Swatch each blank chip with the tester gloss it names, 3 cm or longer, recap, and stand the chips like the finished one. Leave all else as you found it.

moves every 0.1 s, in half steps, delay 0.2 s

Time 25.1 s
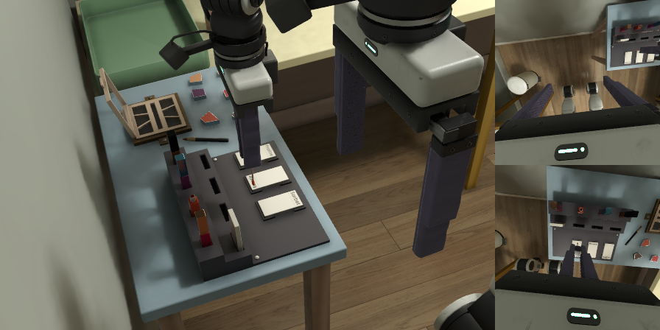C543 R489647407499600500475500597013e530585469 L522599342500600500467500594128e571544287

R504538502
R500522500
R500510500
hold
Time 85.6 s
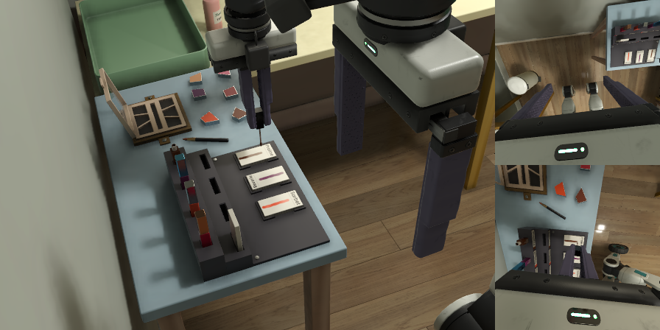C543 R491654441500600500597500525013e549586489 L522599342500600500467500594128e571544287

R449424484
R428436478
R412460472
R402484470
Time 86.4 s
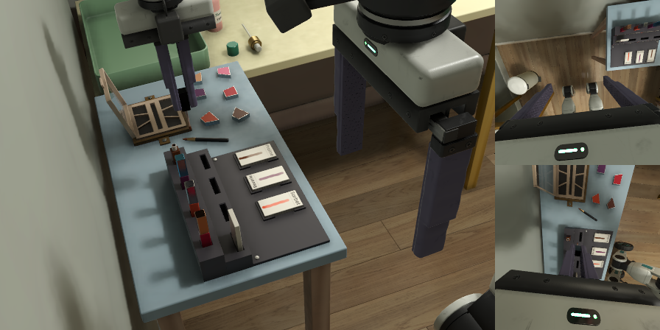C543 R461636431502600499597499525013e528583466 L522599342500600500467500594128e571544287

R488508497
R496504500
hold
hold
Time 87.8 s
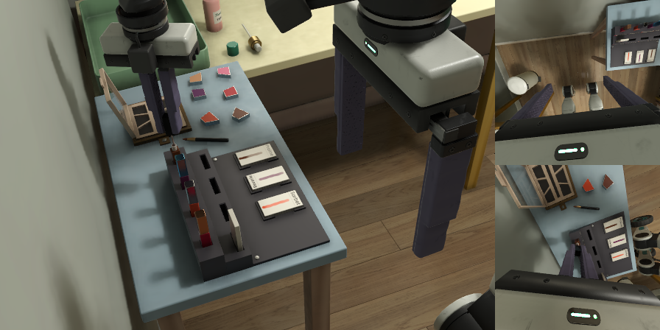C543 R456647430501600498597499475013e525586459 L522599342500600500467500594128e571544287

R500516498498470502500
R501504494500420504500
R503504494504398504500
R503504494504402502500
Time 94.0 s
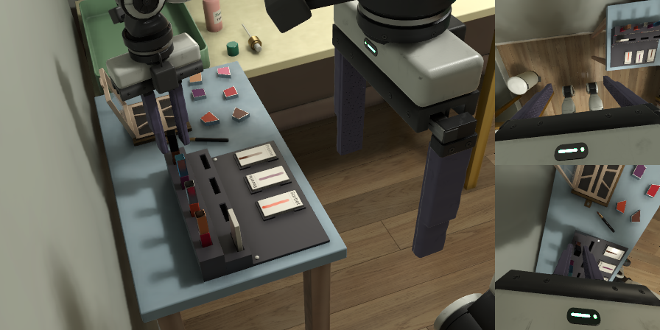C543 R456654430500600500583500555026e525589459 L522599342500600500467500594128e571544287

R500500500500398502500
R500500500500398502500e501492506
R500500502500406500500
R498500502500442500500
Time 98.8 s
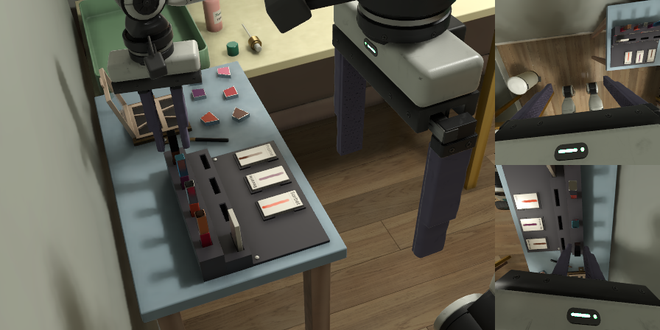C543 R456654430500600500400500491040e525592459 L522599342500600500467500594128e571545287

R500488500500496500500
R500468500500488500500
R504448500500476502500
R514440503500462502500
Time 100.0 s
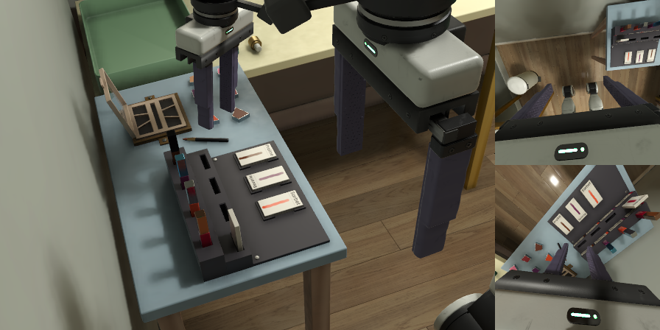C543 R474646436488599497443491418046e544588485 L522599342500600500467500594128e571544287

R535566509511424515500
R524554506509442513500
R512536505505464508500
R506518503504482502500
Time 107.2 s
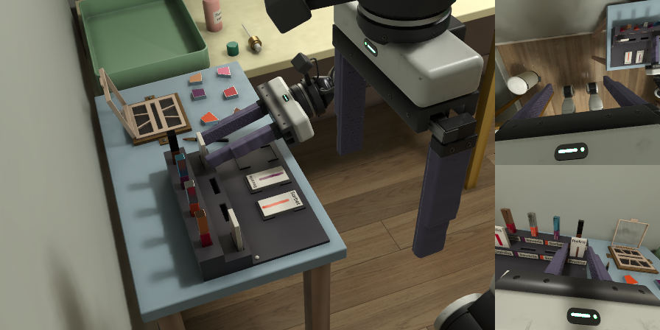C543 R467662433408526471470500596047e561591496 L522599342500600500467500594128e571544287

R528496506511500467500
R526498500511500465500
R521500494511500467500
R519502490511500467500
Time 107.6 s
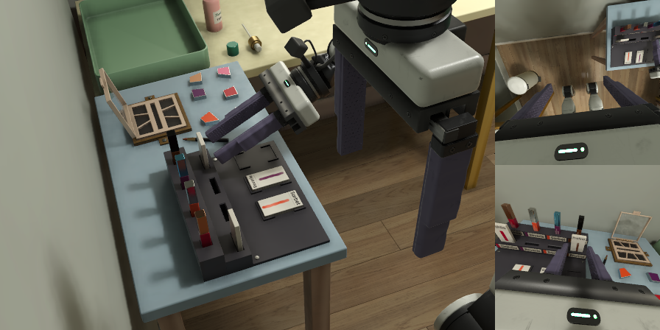C543 R472661435415546474471500596047e565585499 L522599342500600500467500594128e571544287

R519502488509500467500
R519502488509500465500
R519504488511500463500
R521504486511498463500
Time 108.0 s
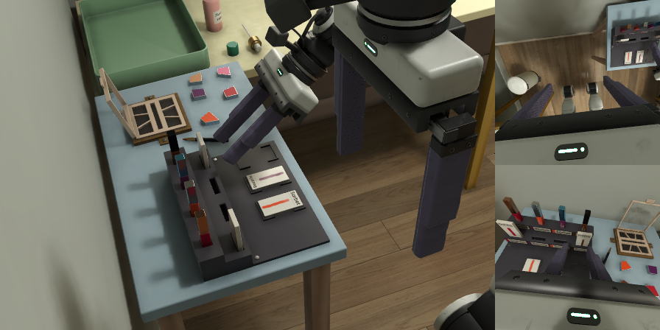C543 R476661432429567478471500596047e566582499 L522599342500600500467500594128e571544287

R523504488511498463500
R523502488511500463500
R523502488511500465500
R523502488511500465500
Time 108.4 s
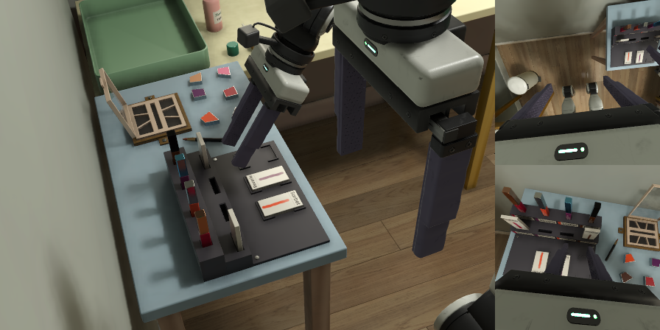C543 R480661430451586485470500595047e561584497 L522599342500600500467500594128e571544287

R521504490511500463500
R521506492511500463500
R521506492513500465500
R521508494513500465500e452512456
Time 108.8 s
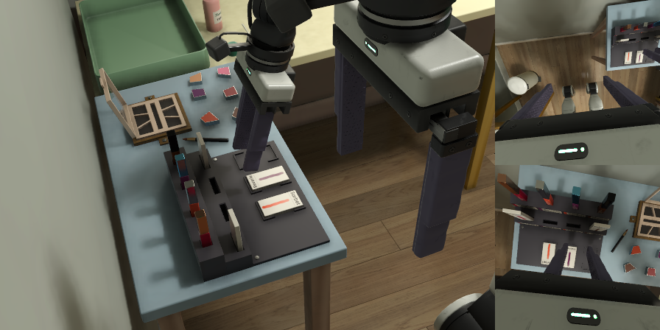C543 R485662427477597492470501595047e551589490 L522599342500600500467500594128e571544287

R519510494511500465500e452510452
R518510496511500465500e454508450
R518512498511500467500
R516514497511500469500
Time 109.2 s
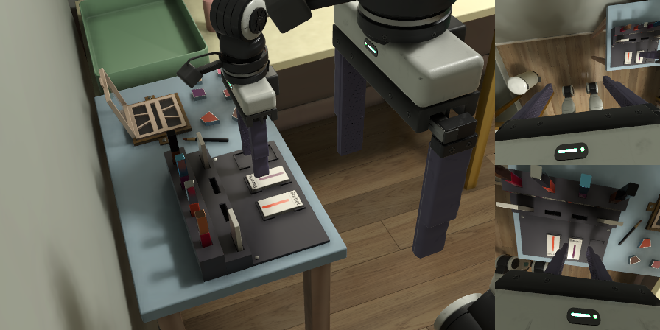C543 R489663425500600500470501595047e540592480 L522599342500600500467500594128e571544287

R512512497508500477500
R504504498505500490500
R500500502502500498500
hold
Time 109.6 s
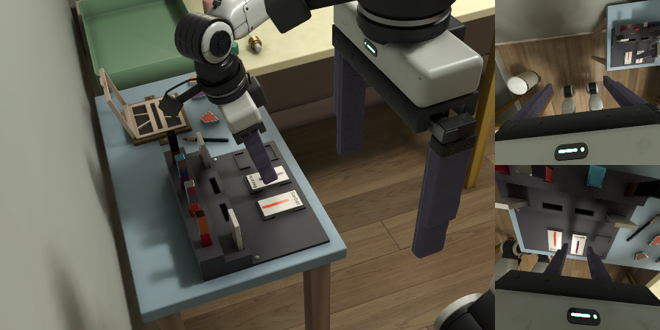C543 R492666425524597507470501595047e532594470 L522599342500600500467500594128e571544287

R500500500
hold
hold
R500512500
R500524500
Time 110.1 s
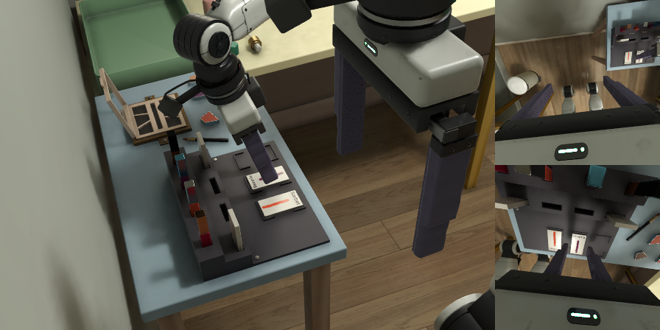C543 R492666425524597508470500595047e532594470 L522599342500600500467500594128e571544287

R502530500
R502526500500502500500
R500514500
hold
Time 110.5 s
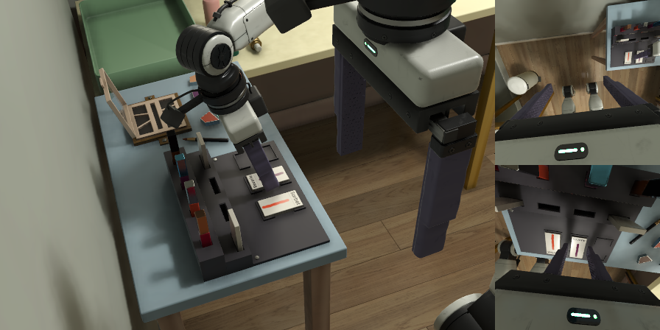C543 R493671425525597508470500595047e532596469 L522599342500600500467500594128e571544287

hold
R500500500500500500484
hold
hold
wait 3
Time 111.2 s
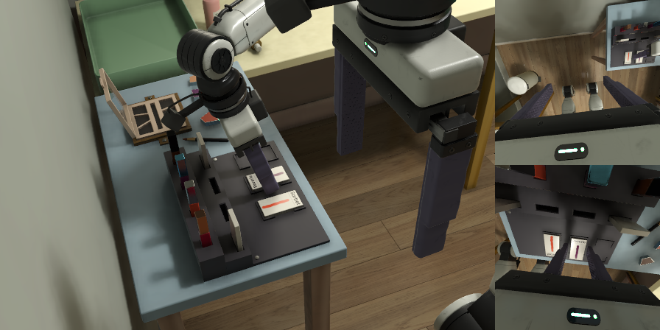C543 R493672425525597507471500596047e532597469 L522599342500600500467500594128e571544287

hold
R498490498500500504495
R497480494497500512500
R493480489492500521500
R489484483489500529500
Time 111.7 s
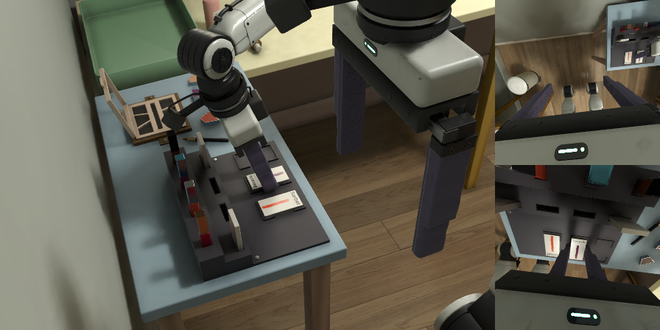C543 R493671425523597507471500596035e532596470 L522599342500600500467500594128e571544287

R488486481489500533500
R488484481489500533500
R488482481489500533500
R489484483489500533500
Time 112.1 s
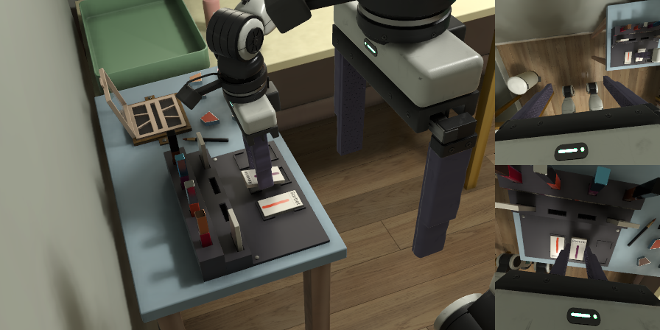C543 R491667422506600502471500596035e538594478 L522599342500600500467500594128e571544287

R489484483489500533500
R488480481489500533500
R490480481489500533500
R490480481489500535500
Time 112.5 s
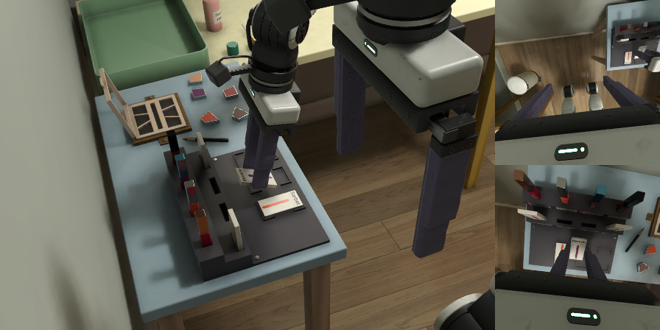C543 R488663417476597493471500596035e545592485 L522599342500600500467500594128e571544287

R489482483489500535500
R487484483489500533500
R485486483489500533500
R485488483489500535500
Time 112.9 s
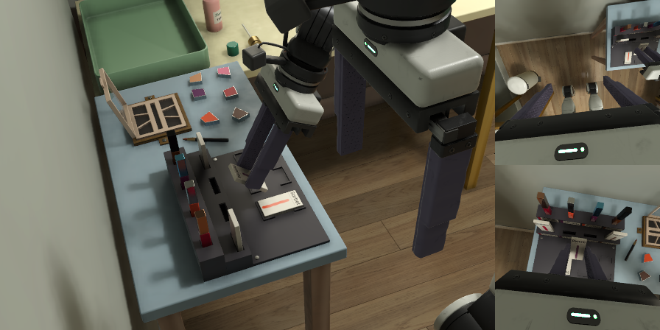C543 R485659413452586486471500596035e551591490 L522599342500600500467500594128e571544287

R484490481489498535500
R482492480489500535500
R479494482489500533500
R479494482489500535500
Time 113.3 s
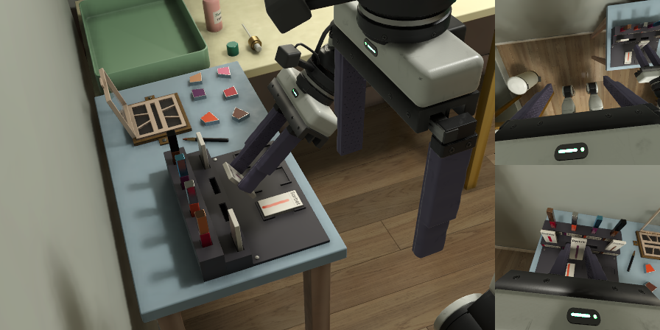C543 R482656409431569479471500596035e554592492 L522599342500600500467500594128e571544287

R481498484489500535500
R485500487489500535500
R489502489491500533500
R493504491491500531500e495534484
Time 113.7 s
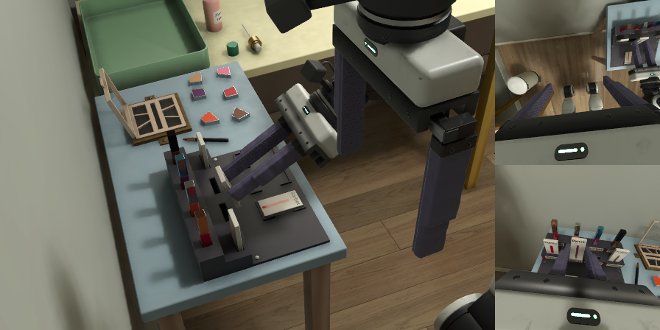C543 R478656405416547474471501596035e554598491 L522599342500600500467500594128e571544287

R497502494494500520500
R498500496497500508500
R498500500500500502500
hold
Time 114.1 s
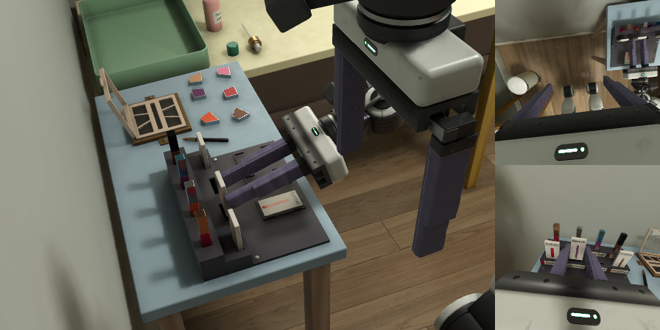C543 R476656403408527472471500596035e554604488 L522599342500600500467500594128e571544287

hold
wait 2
R500502500
R500508500
R502516500
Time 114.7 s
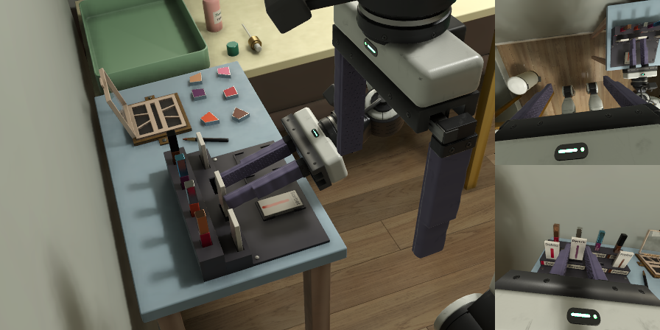C543 R476657403408526472471500596035e554605488 L522599342500600500467500594128e571544287

R502522500
R500520500
R500514498
R500508500
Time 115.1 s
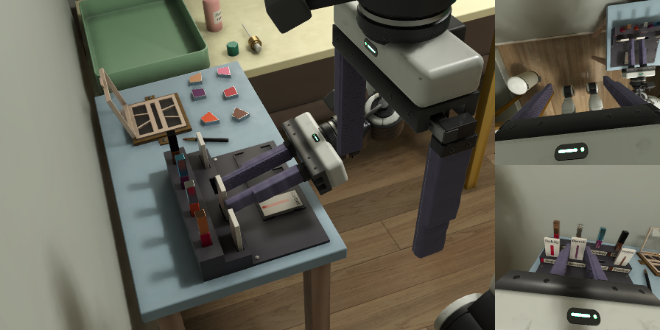C543 R476660403408526472471500596035e553606487 L522599342500600500467500594128e571544287

hold
hold
R500500500500500500512
hold
hold
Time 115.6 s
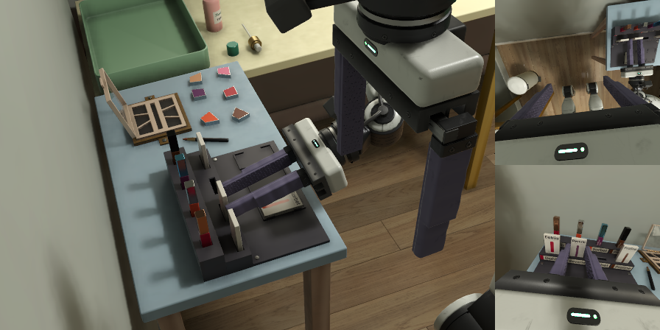C543 R476662403408526471471500596035e553607487 L522599342500600500467500594128e571544287

hold
R502500500502500496500
R515496507508500481500
R531494513505502462500
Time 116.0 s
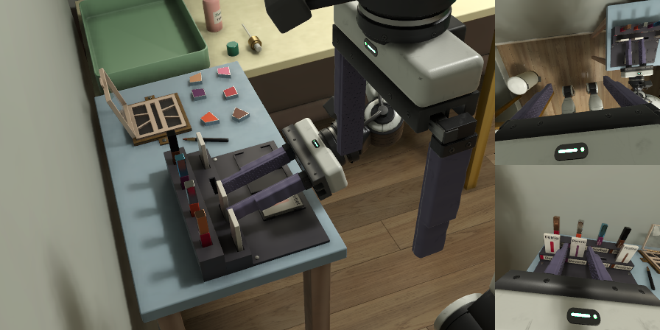C543 R476662403408526472471500596047e553608487 L522599342500600500467500594128e571544287

R535494509480516454500
R528496506452532452500
R521498508434546450500
R522498506428558450500
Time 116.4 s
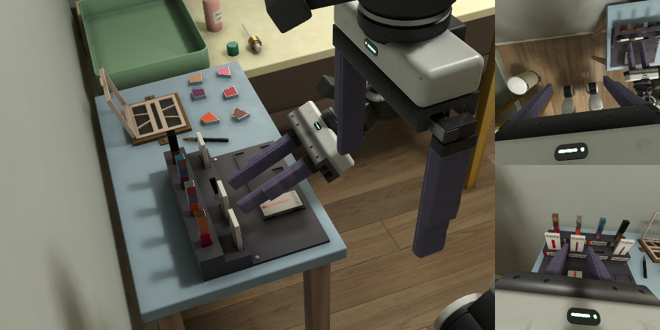C543 R481661405414544474473505596047e554600490 L522599342500600500467500594128e571544287

R522498506430564450500
R522498506432568450500
R521500508436572450500
R519502508440576453500
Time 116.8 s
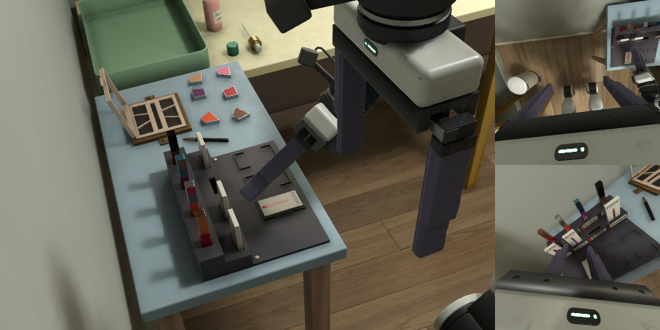C543 R487660406427564478528558577047e555597491 L522599342500600500467500594128e571544287

R520504506444580455500
R520506506448582455500e485500489
R518510506454586456500
R518512506458590456500
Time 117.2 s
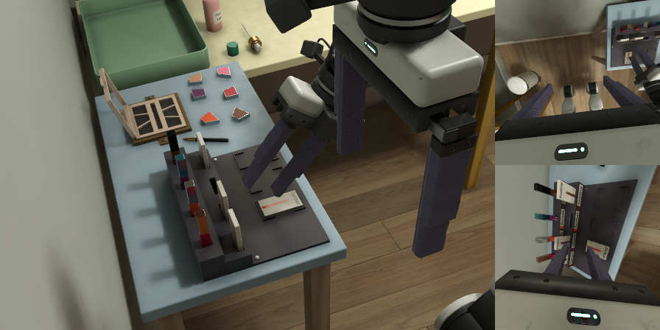C543 R491660408441579482578561513047e554597491 L522599342500600500467500594128e571544287

R518514506461592459500
R518516506467594461500
R516518505473592466500
R514518503478584470500
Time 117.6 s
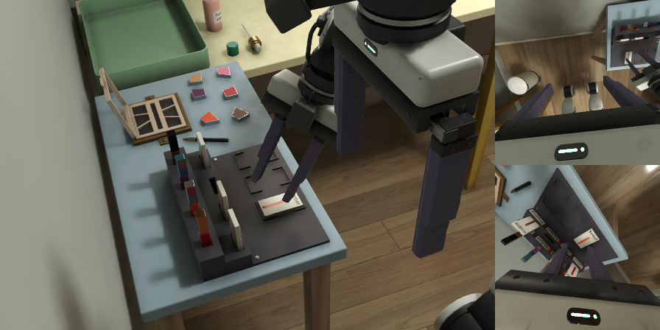C543 R495662409459591487577526441047e550599487 L522599342500600500467500594128e571544287

R508512503488554481500
R502504500497524492500
hold
R500500500500502500500
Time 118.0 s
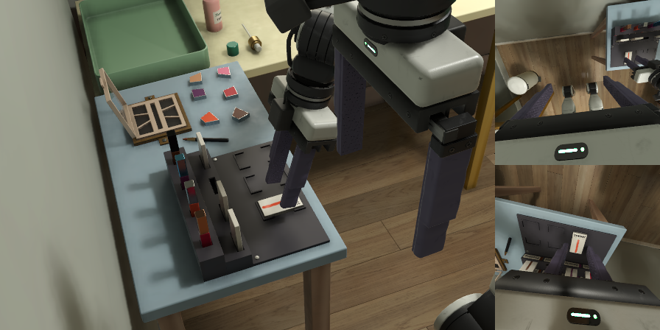C543 R498666410474596492533501406047e547604483 L522599342500600500467500594128e571544287

R500500500498500500500
R500500500
hold
hold
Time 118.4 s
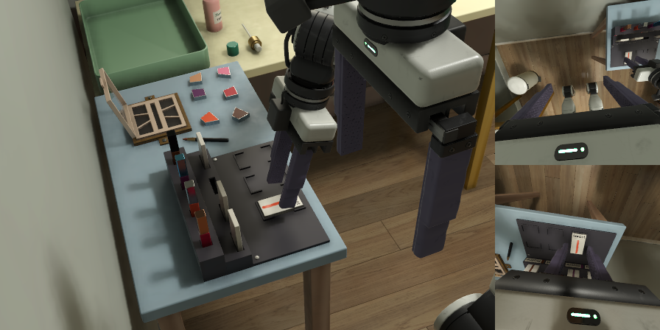C543 R498666410475597492529500404047e547604483 L522599342500600500467500594128e571544287

R500512500
R500524502
R502528502
R502524500
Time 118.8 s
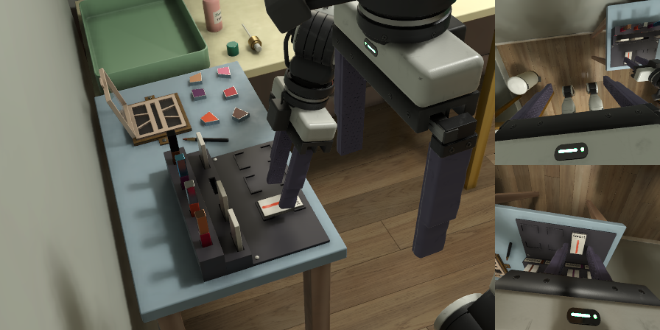C543 R498667410475597492530500404047e547605483 L522599342500600500467500594128e571544287

R500514500
hold
hold
hold
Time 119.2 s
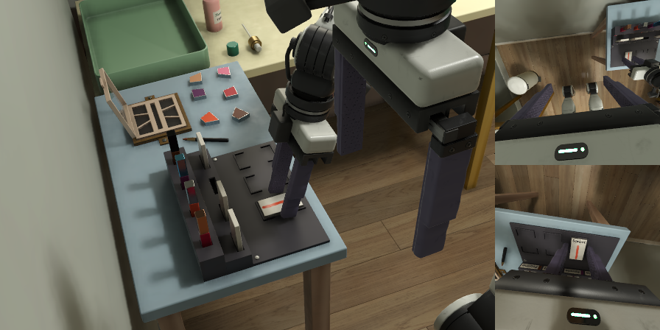C543 R498672410475597492530500404047e548606483 L522599342500600500467500594128e571544287

R500500500502500500484
hold
R500500500500500500500
R500500500
hold
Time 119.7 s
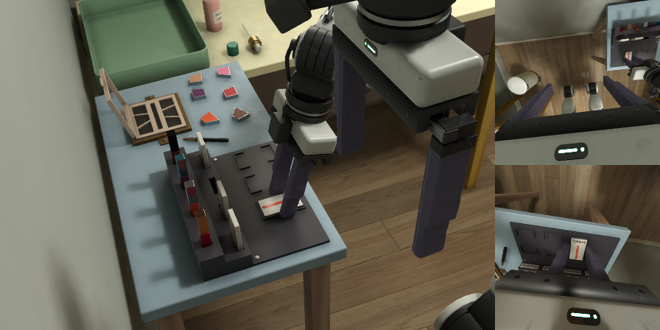C543 R498672410475597493530500404035e548606483 L522599342500600500467500594128e571544287

hold
R498492500500496502495
R498480502502490504500
R491472507505474510500
R485474511512448523500
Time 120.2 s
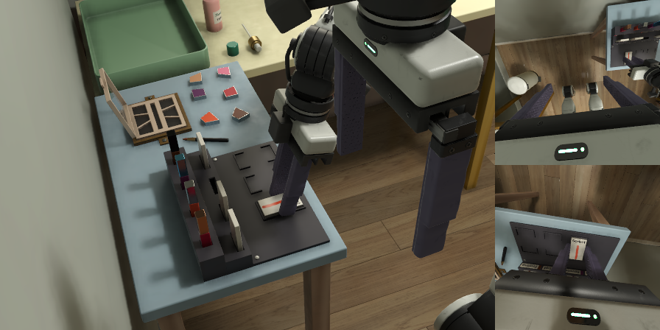C543 R498671410475596492531500405035e548606483 L522599342500600500467500594128e571544287

R481478514517430532500
R481480514521426534500
R481478514525428534500
R481478516529430537500
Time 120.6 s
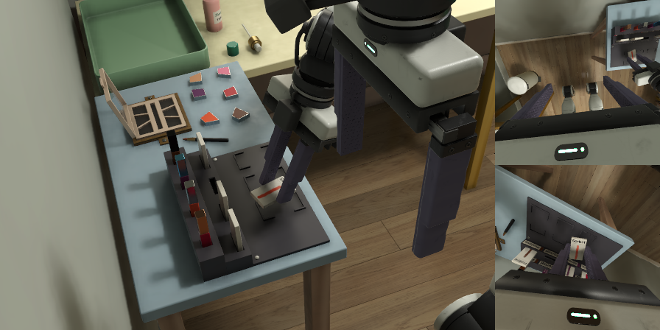C543 R495666412463592489561515422035e551600488 L522599342500600500467500594128e571544287

R481478516533432539500
R481478514535434539500
R479480514539436539500
R479482512543440540500
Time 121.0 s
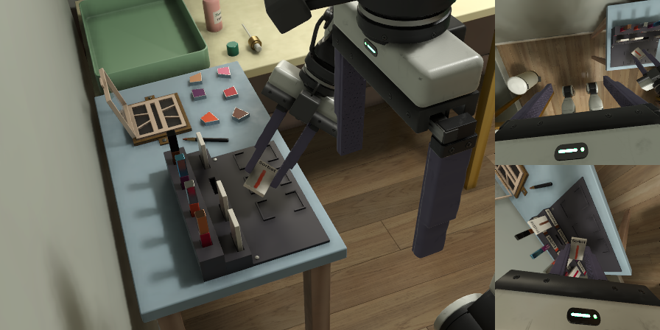C543 R491661416446582484582548470035e558592494 L522599342500600500467500594128e571544287

R477484508545444542500
R473486506547446542500
R472488504551448542500
R472492502552452545500
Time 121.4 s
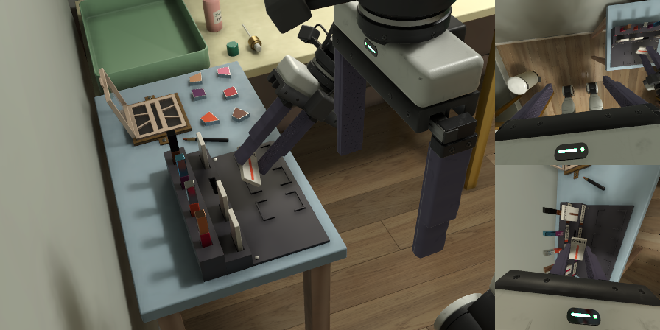C543 R486657418431569479564572526035e562587497 L522599342500600500467500594128e571544287

R470494499554456545500
R468496495556458545500
R468498495560462547500
R472500498560466547500
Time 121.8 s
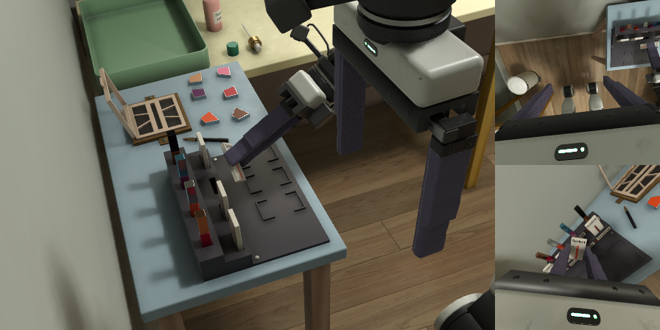C543 R479655419419553475521566572035e563588498 L522599342500600500467500594128e571544287

R476502500560470545500
R482508500559474543500
R488508499543482534500e491524489
R496506500523492518500e492508495
